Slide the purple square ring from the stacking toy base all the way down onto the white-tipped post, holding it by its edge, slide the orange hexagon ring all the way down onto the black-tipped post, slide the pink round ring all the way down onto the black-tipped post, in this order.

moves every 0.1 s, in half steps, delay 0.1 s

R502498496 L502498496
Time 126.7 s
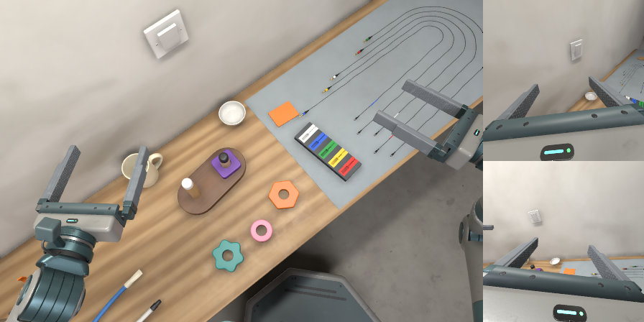C569 R568655341425507566564535569128e641730278 L429639313506529595600499494128e384651181

Re524492493
Re562476485
R502498499e594460475
Re612446470
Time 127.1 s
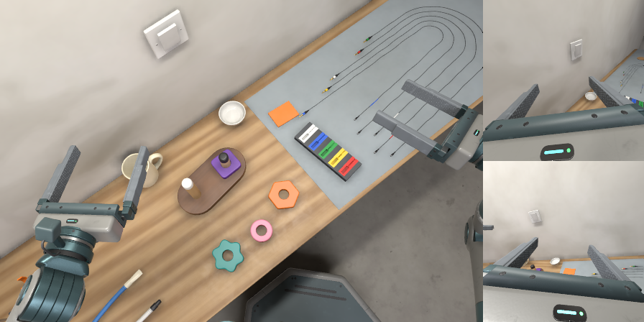C569 R568655340425507566564535569128e644729277 L429640313506529595600499494128e384651180

Re616436468
Re612428465
Re606420467
Re596420467
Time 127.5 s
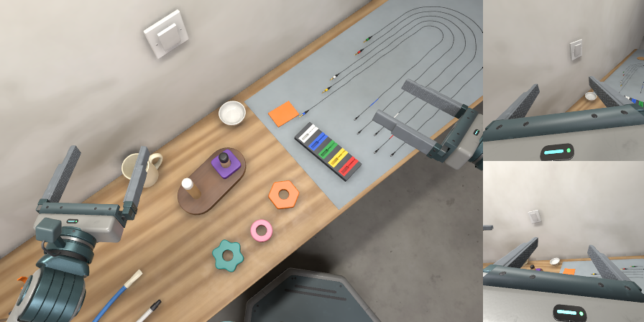C569 R568655341425507566564535569128e660720273 L429640313506529595600499494128e384651180

Re591414467
Re582412468
Re575410468
Re567408471
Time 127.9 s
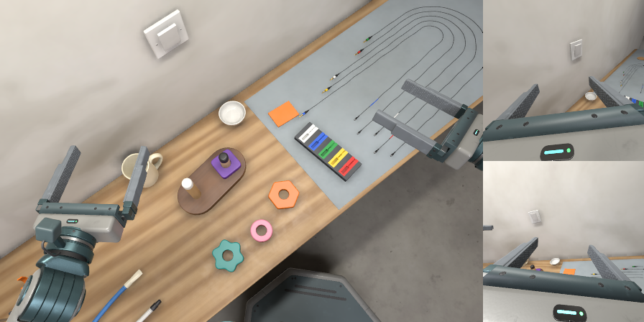C569 R568655341425507566564535569128e675707268 L429640313506529595600499494128e384651180

Re560408471
Re553408474
Re548410475
Re540416478
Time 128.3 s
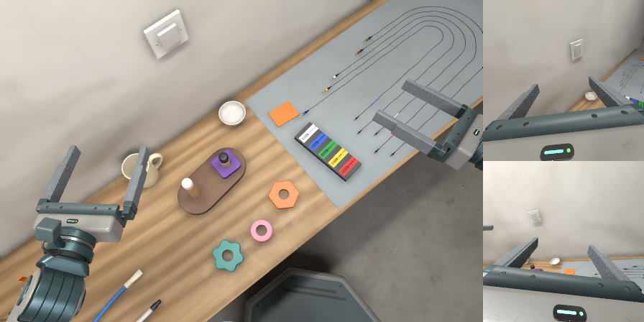C569 R568655341425507566564535569128e686690263 L429639313506529595600499494128e384651180

hold
hold
hold
hold
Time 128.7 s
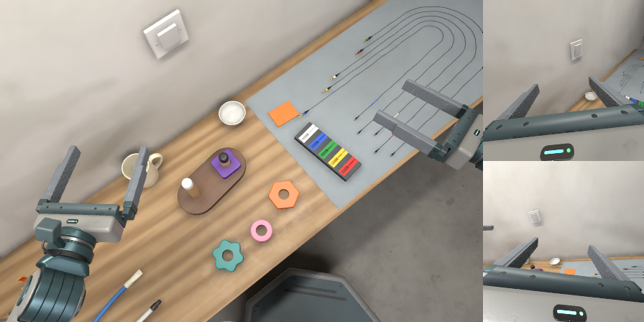C569 R568655341425507566564535569128e689683261 L429639313506529595600499494128e384651181

hold
R489506495501500497470e497498507
R474518494498500494500
R444540489497500488500
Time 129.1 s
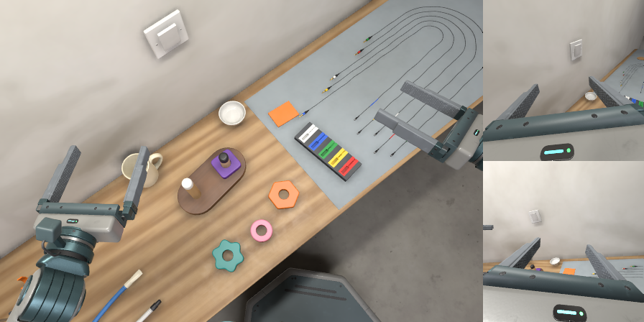C569 R568656341425507566564534569101e689683261 L429639313506529595600499494128e384651181

R416560487493502483500
R392576484493502478500e416530590
R382584483493502476500e402528598
R377586482492502474500e390524601
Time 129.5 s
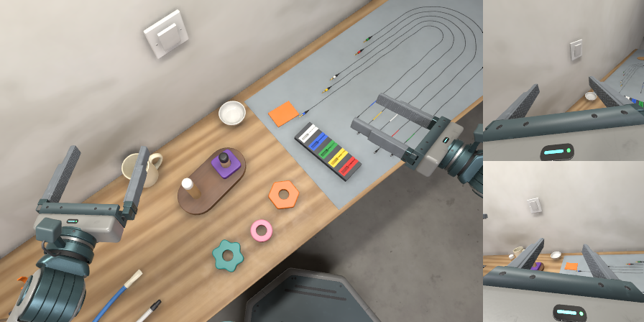C569 R553666339427518566568530567098e678687274 L429639313506529595600499494128e384651181

R376590480492502474500e379522599
R374590479492502474500e369518596
R376590480492502474500e365512589
R376588480491502472500
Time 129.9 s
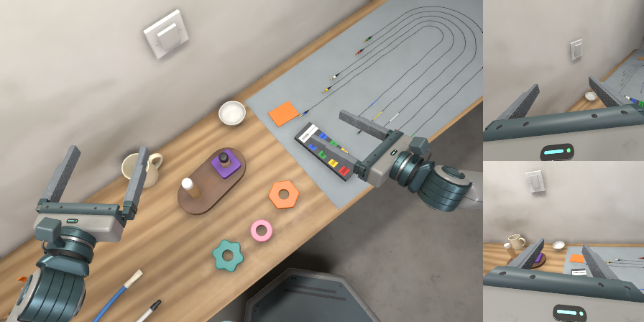C569 R536679337430529566572524566098e664689285 L429640313506529595600499494128e384651181

R376588480491502472500
R376588478491502472500e347510567
R376590478491504472500e346510558
R376590478492502474500e344506548
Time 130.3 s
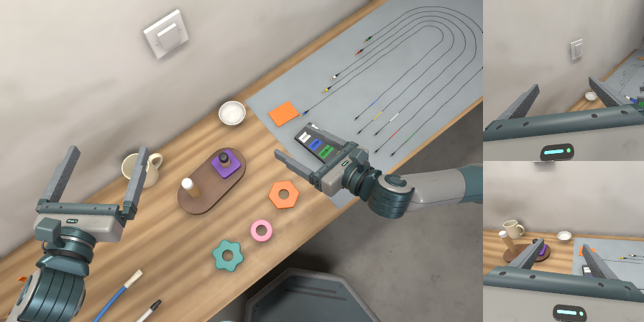C569 R516693334436542565575516564098e643691298 L429640313506529595600499494128e384651180

R377590479492502474500e344506538
R377590479492502474500e343504529
R377588479492502474500
R380584480492502474500
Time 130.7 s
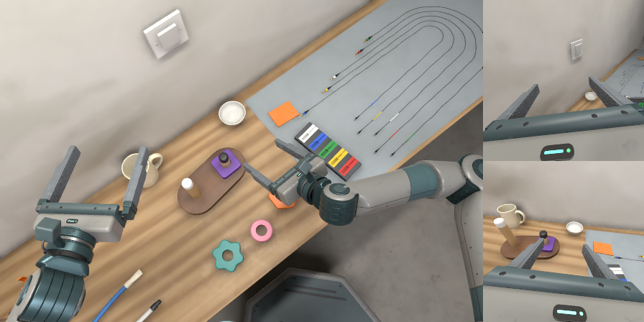C569 R495709332445554563578508562098e613693305 L429640313506529595600499494128e384651181

R388580481492502477500
R411564483494502480500
R435546486495502486500
R463526491 L503496498
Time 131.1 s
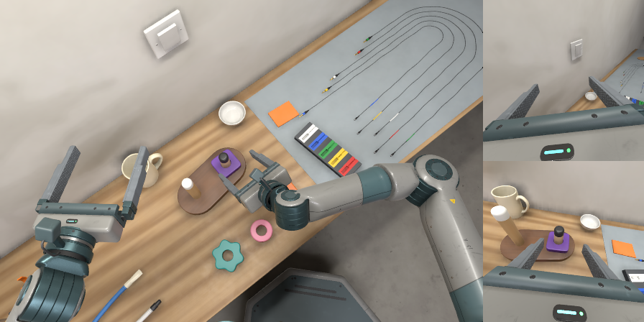C569 R479720329452563561579501561098e593694305 L429640313506529595600499494128e384651181

R484512494499500496500
hold
hold
hold
hold
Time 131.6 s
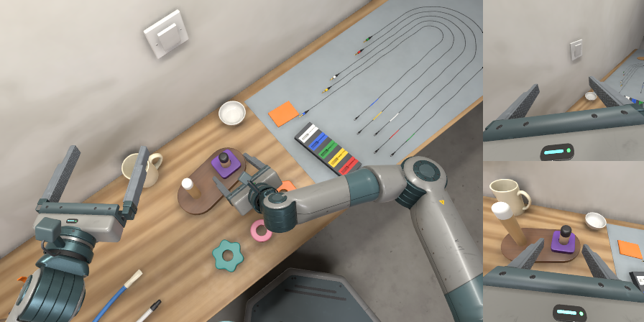C569 R477722329453564561579500561098e590694305 L429639313506529595600499494128e384651181

hold
R501494497
R502494496
hold
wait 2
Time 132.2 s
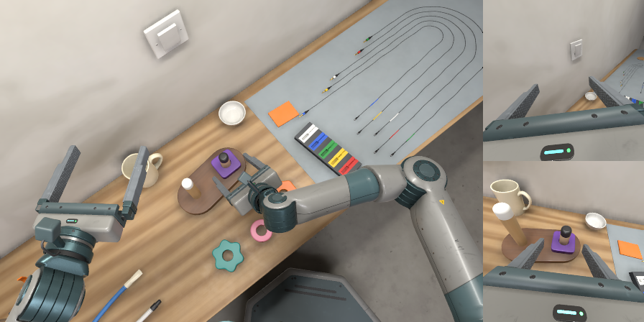C569 R477721329453564561579500561098e590694305 L429639313506529595600499494128e384651181

R496504508
R488512518498500501500
R476522533
R472530541
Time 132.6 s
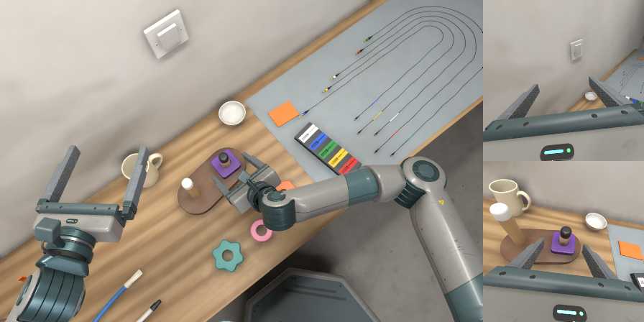C569 R476723330453564561579500561098e590694305 L429639313506529595600499494128e384651181

R474534537e482508495
R482532527
R490522514
hold
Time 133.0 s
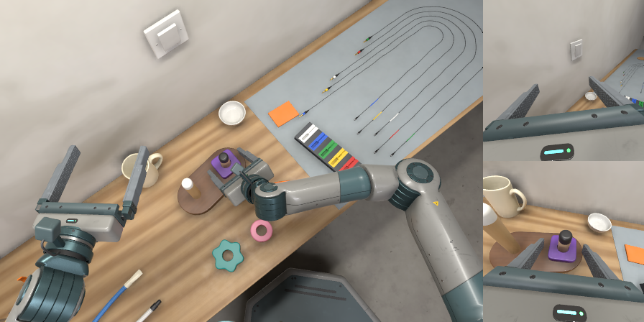C569 R472728336453564561579500561098e587696304 L429639313506529595600499494128e384651181

R500504500
hold
hold
hold
R501498497500500500460
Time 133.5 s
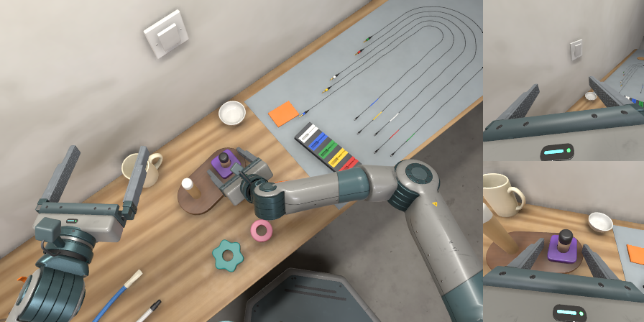C569 R472729337453564561579500561098e587696304 L429639313506529595600499494128e384651181

R501498497500500500460
R501498497500500500460
R502498499500500500490
R502496499500500500490
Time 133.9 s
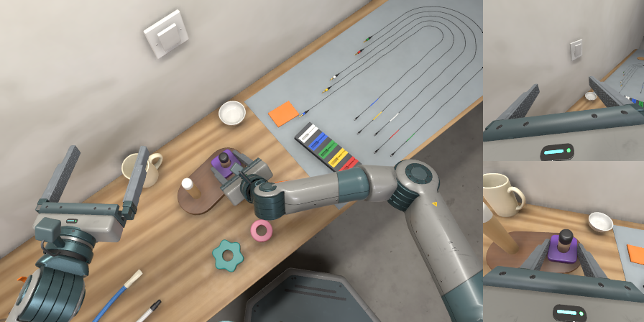C569 R472729336453564561579500561070e587696304 L429639313506529595600499494128e384651181

R502482499500500500490
R502466499
R501436497
R502410496
R502390496
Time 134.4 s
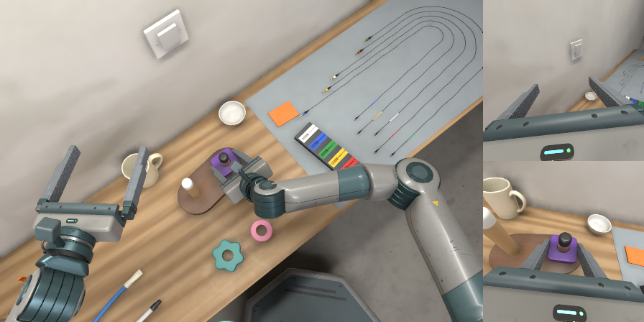C569 R472725337453564560579501561070e587694305 L429639313506529595600499494128e384651181

R501382497
R494390492500494500500
R487402485500488500500
R471420469500476500500
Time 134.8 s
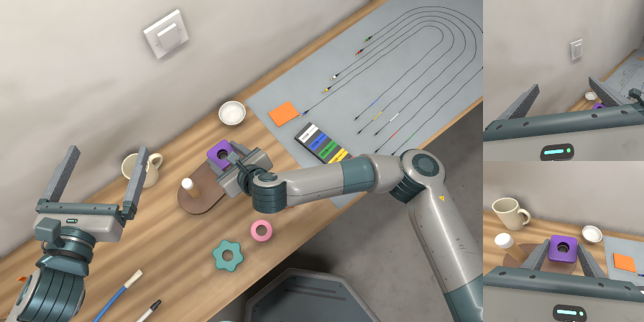C569 R471709336453564560579500561070e585684307 L429639313506529595600499494128e384651181

R457434454500464500500
R441446438502456499500
R431458426501452502500e478470500
R420470414501456502500e461476495
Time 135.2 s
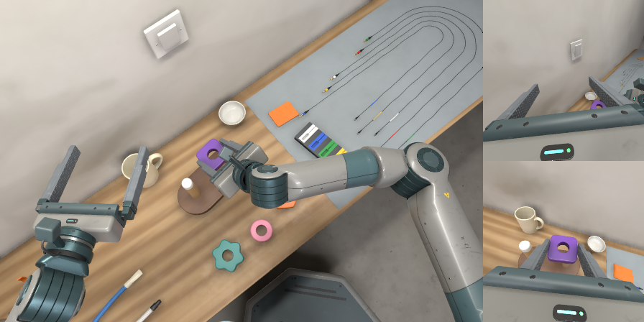C569 R466698331445565552569500573070e584678307 L429639313506529595600499494128e384651181

R415482410501462502500e447490490
R427492421500474500500e446498488
R445500440500484500500e454498490
R468502464e471500493
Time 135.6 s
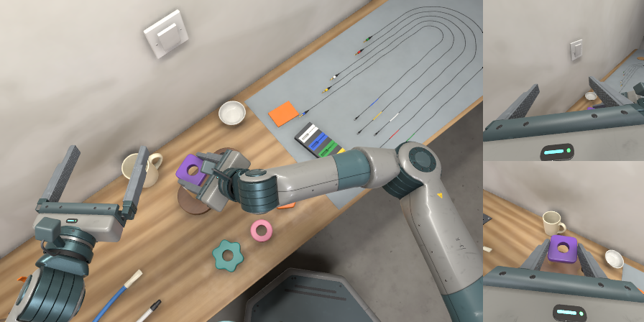C569 R453695318435565540552500586070e577675306 L429639313506529595600499494128e384651181

R484500480
hold
hold
hold
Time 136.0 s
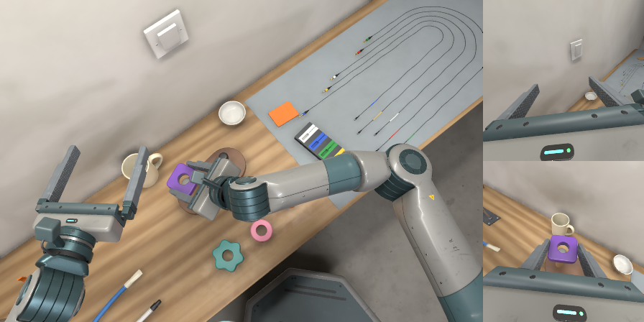C569 R449695314434565537549500587070e574674306 L429639313506529595600499494128e384651181

R502508496501498502500
R502520496
R503534498
R503546498
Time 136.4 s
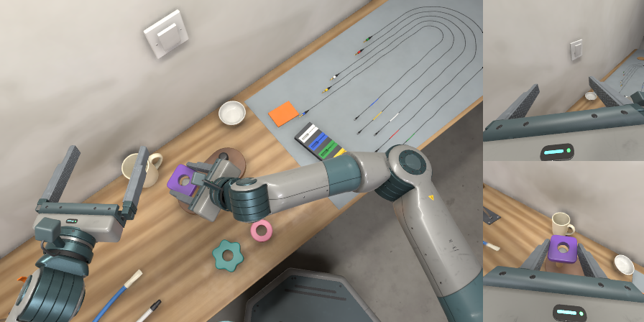C569 R449698314433564537548500588070e575677306 L429639313506529595600499494128e384651181

R503568498
R502588496
R502602496
R501608497
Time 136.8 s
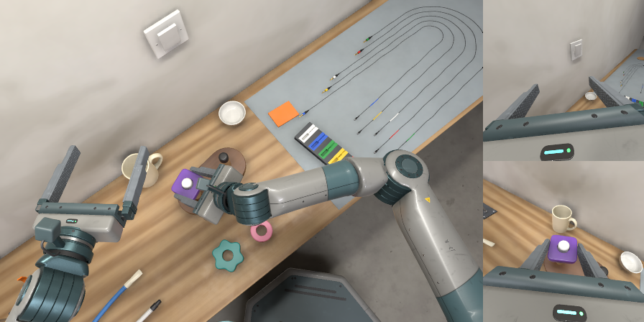C569 R449708314433564537548500588070e576682305 L429639313506529595600499494128e384651181

R502606499
R502596499
R503574498
R502552496
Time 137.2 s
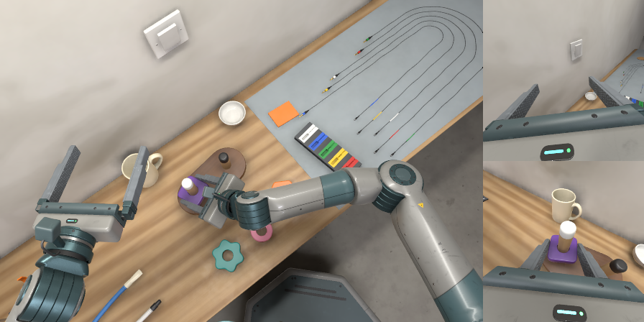C569 R449724314433564537548500588070e577693303 L429639313506529595600499494128e384651181

R502528496
R502514496
hold
hold
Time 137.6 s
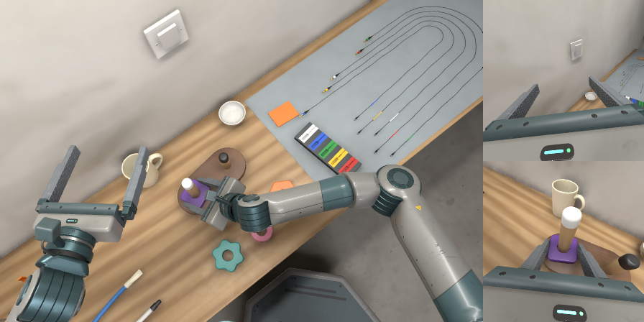C569 R449729314433564537548500588070e578698302 L429639313506529595600499494128e384651181

hold
R502498499500500500528
hold
hold
hold
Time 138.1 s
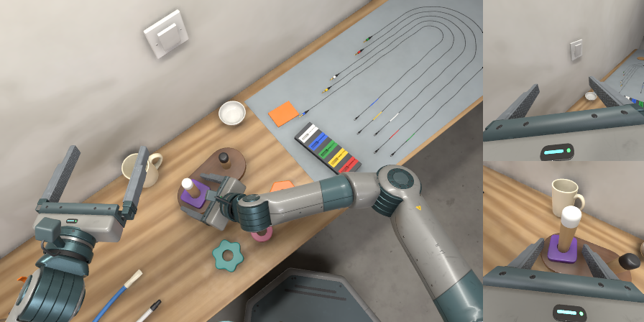C569 R449729314433564537548500588098e578698302 L429639313506529595600499494128e384651181

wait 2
R510490493500502500510
R521482488500504500500e511492505
R544468480500508500500e524484510
R567458474500512500500
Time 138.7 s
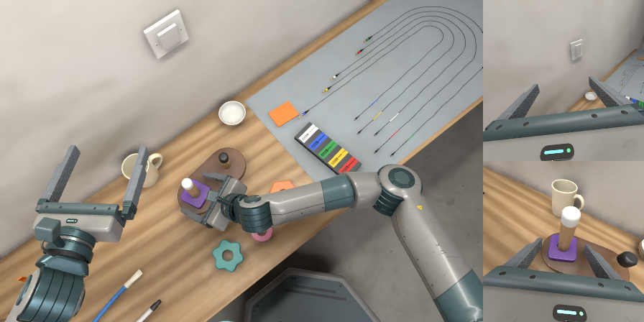C569 R451728313433564538549500587108e578698302 L429639313506529595600499494128e384651181

R594466478499518498500
R616484486499522498500
R630504496498526497500
R640518504498530497500e588526501
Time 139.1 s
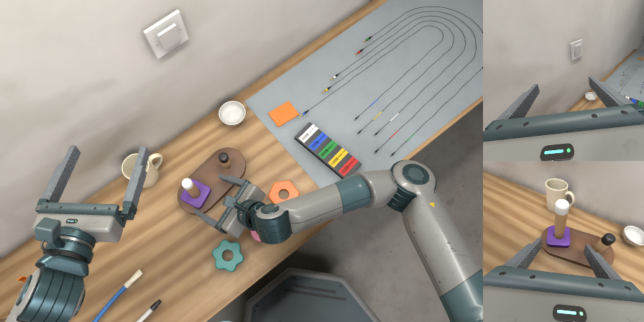C569 R464723310437564543557500582108e585696304 L429639313506529595600499494128e384651181

R645520503498532497500e588524498
R648518501498532497500e590520497
R649512498498532497500e589518495
R649508496498532497500e586516492
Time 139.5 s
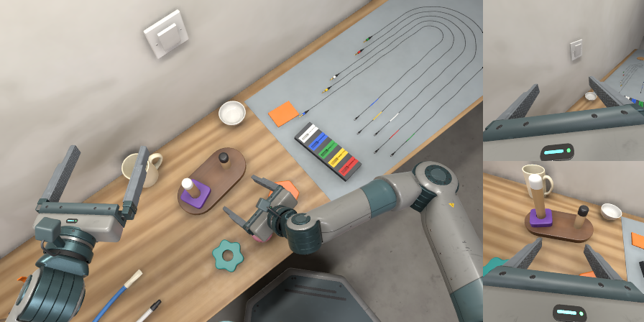C569 R486726311445566552569501572108e599700304 L429639313506529595600499494128e384651181

R644504495498530497500e583512490
R634500491498528497500e575508490
R608498492498522497500
R579498492499516498500
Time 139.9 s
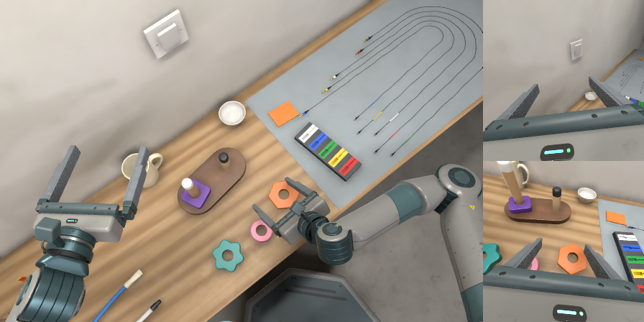C569 R507727310454567559579501561108e613702302 L429639313506529595600499494128e384651181

R547498495
hold
hold
hold
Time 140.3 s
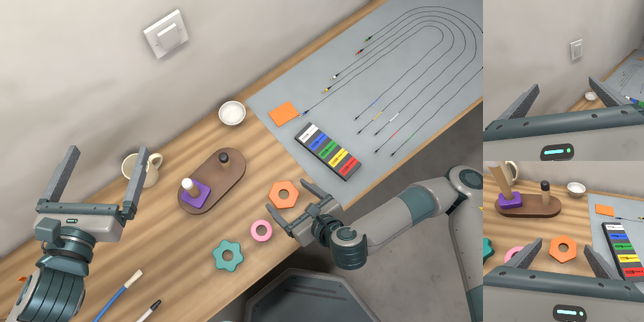C569 R515727310458567561582500557108e618703301 L429639313506529595600499494128e384651181

hold
R499506503
R497514507
R493528514501500497500
R490536517
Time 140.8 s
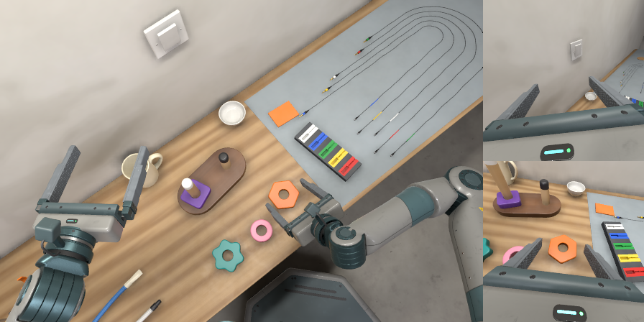C569 R515728310458567561583500556108e619703301 L429639313506529595600499494128e384651181

R491538516
R492532510
R497520507
hold
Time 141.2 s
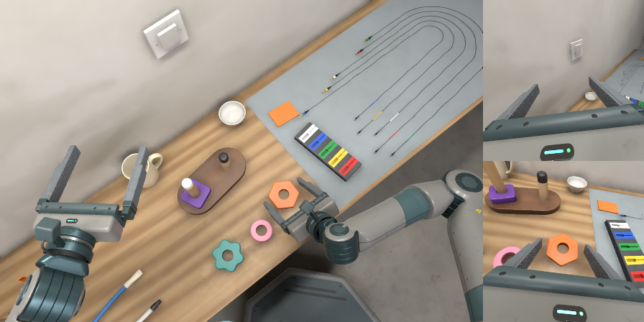C569 R513734313459568561583499556108e619706300 L429639313506529595600499494128e384651181

hold
hold
hold
R501498497500500500460
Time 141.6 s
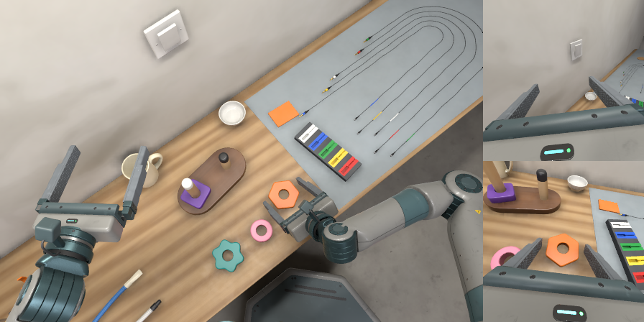C569 R513734313459568561582499557108e619707299 L429639313506529595600499494128e384651181

R501498497500500500460
R501498497500500500460
R502498499500500500490
R502496499500500500490
R502484499500500500490
R497466499e492474513
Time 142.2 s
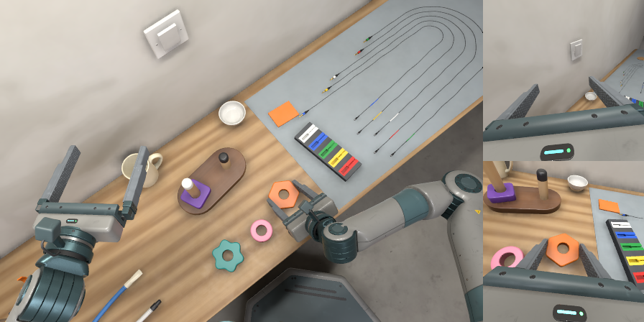C569 R513735313459568561582499557079e619707299 L429639313506529595600499494128e384651181

R481438508500496500500e479452522
R462412519501494502500e464434529
R438398533498492501500
R418396543499490503500
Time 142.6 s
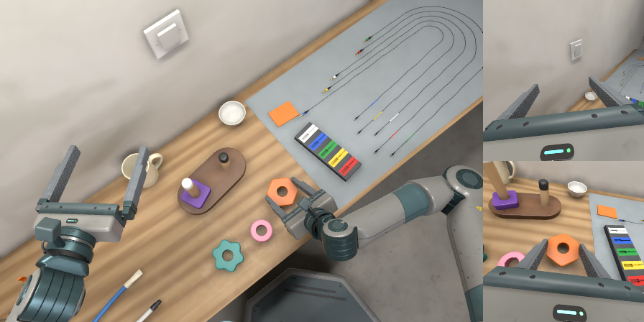C569 R511728314458568560582499558079e616701302 L429639313506529595600499494128e384651181

R404402551501490502500
R396412556501490502500
R389428558501490502500
R388446559501490502500
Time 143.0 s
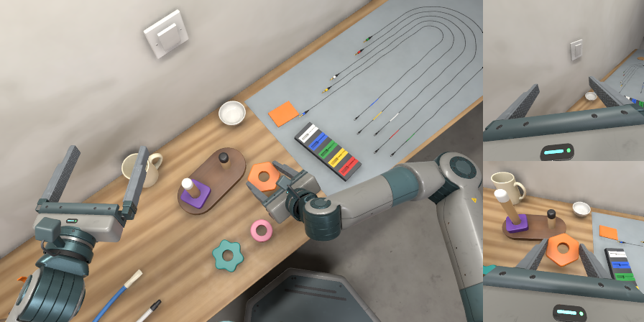C569 R495711323455568558579500562079e602688307 L429639313506529595600499494128e384651181

R389470561
R394490557501494502500
R413504547
R435508537
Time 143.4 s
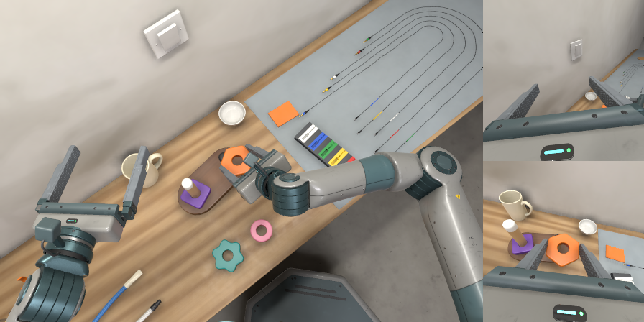C569 R480707332453568556576500565079e592685307 L429639313506529595600499494128e384651181

R463506520
hold
hold
hold
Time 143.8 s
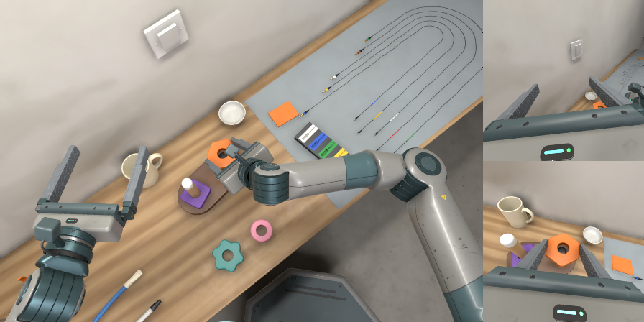C569 R472708336452568555576500565079e586684307 L429639313506529595600499494128e384651181

hold
hold
R502508499
R500518500503500501500
R500530500e503514498
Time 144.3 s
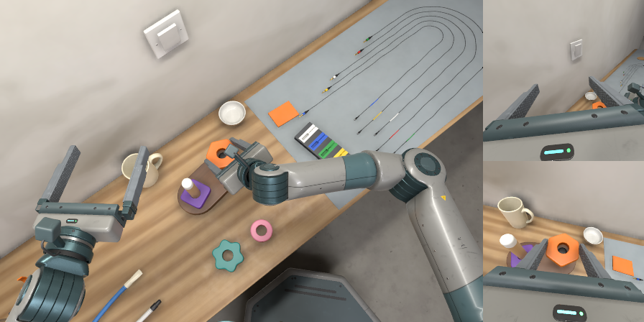C569 R471708336452568555576500566079e586685307 L429639313506529595600499494128e384651181

R502540499
R502556499
R502574496
R502580496
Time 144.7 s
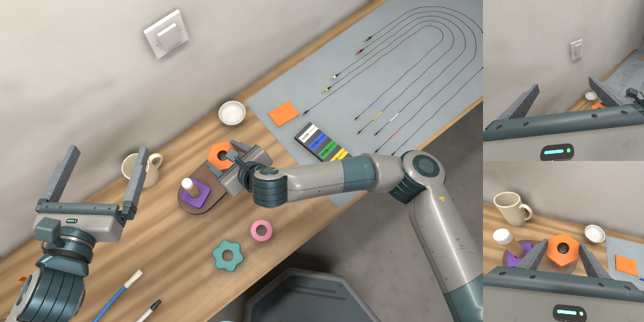C569 R471714337452567556576499566079e586688306 L429639313506529595600499494128e384651181

R502578496
R502562499
R502544499
R502524499
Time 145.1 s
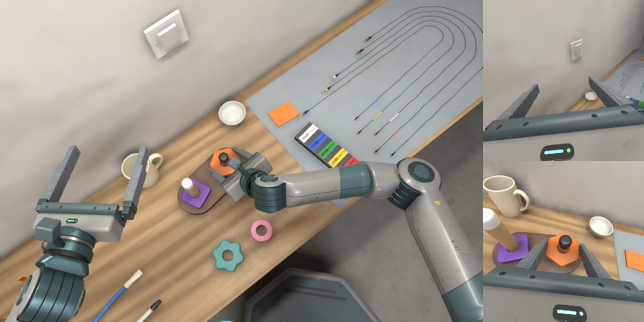C569 R471726336452567556576499565079e587695304 L429639313506529595600499494128e384651181

hold
hold
hold
R503500498500500500529
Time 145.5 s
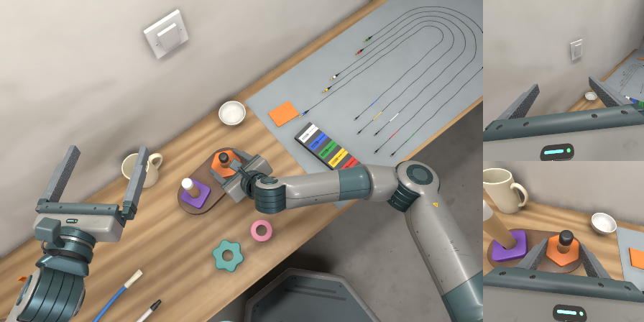C569 R471729337452567556576499566079e588697304 L429639313506529595600499494128e384651181

hold
hold
R501496497
hold
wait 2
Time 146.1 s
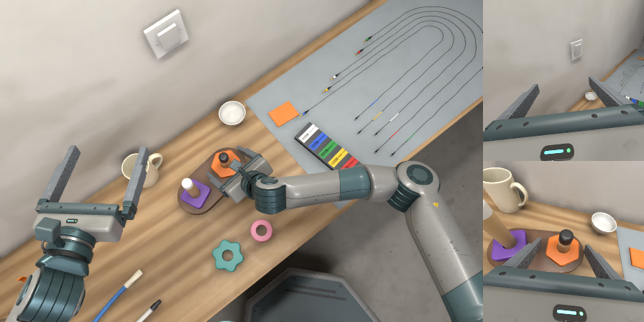C569 R471730336452567556576499566108e588698304 L429639313506529595600499494128e384651181

R508490490500500500492
R517480479
R534464458
R547456434
R558466408
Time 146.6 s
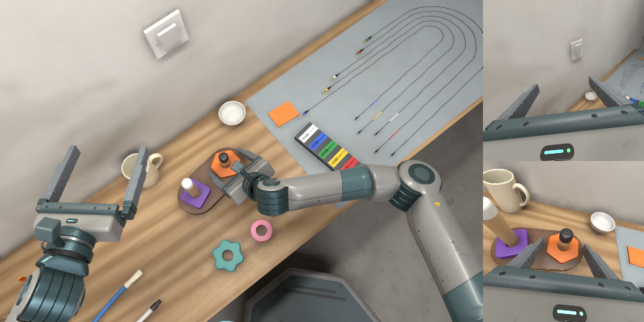C569 R473728334452567556576499566100e589697304 L429639313506529595600499494128e384651181

R562486388499500498500e527506501
R563506375e519516497
R562516366
R564518363
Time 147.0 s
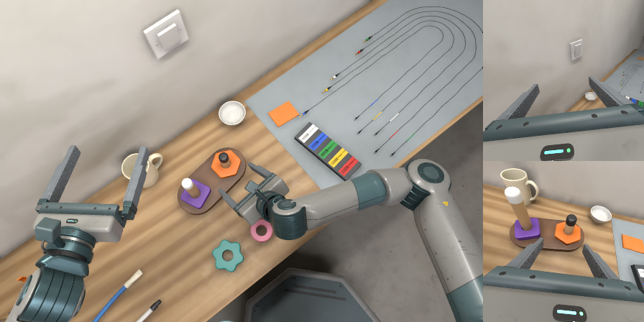C569 R483724317452567556575499566100e595698304 L429639313506529595600499494128e384651181

R564514363e496508498
R565508367e488466511
R561502376497500499500e477422520
R553500399e474408522
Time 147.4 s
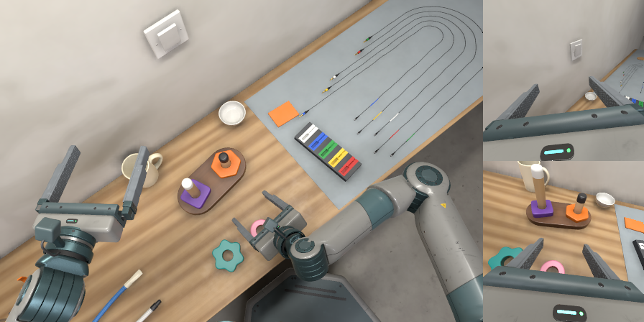C569 R491726299452567556575500566100e594699304 L429639313506529595600499494128e384651181

R540500427e474414518
R526500456e482440512
Re487464506
hold
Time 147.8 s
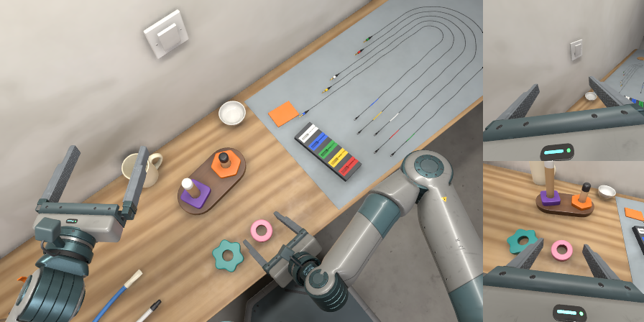C569 R498726286452568555575500566100e591687307 L429639313506529595600499494128e384651181

hold
hold
hold
R498506501500500500489
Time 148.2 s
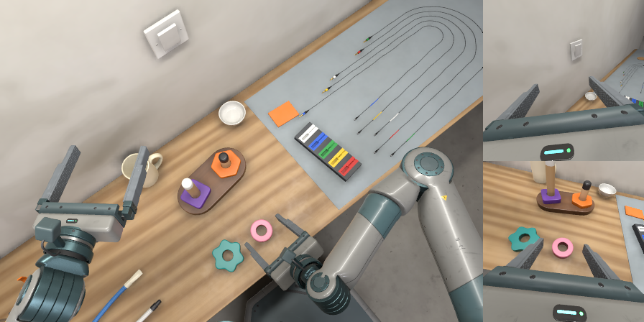C569 R498727285452568555575500566100e590685307 L429639313506529595600499494128e384651181

R496514505
R492526510
R489536512
R489536512
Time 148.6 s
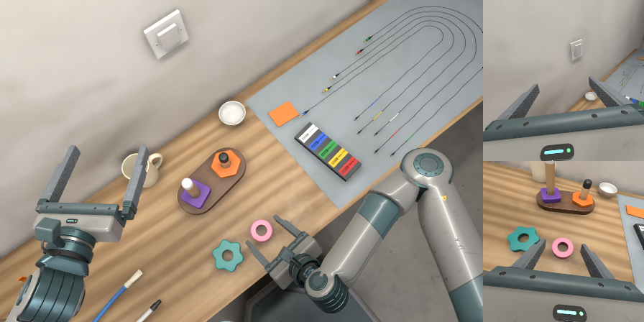C569 R497729286452568555575500566089e591687307 L429639313506529595600499494128e384651181

R491532508
R495520503502500499500
hold
hold
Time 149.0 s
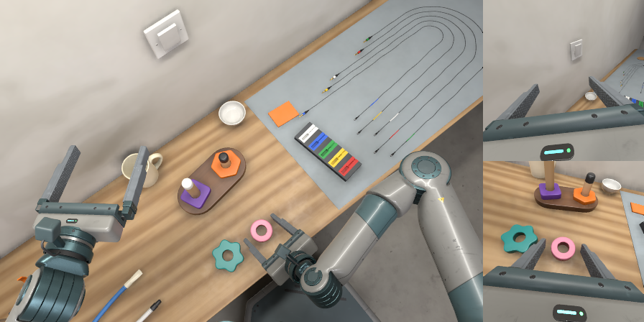C569 R496734287452568555575500566089e591689306 L429639313506529595600499494128e384651181

R502500499500500500500
R502498499
hold
R502498499500500500460
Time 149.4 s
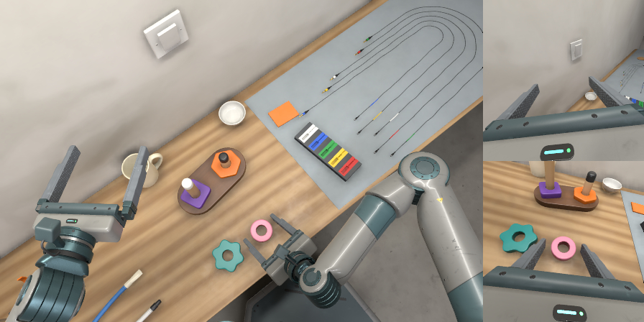C569 R496734287452568555575499566089e591690306 L429639313506529595600499494128e384651181

R502498499500500500460
R502498499500500500460
R502498499500500500460
R502496499500500500490
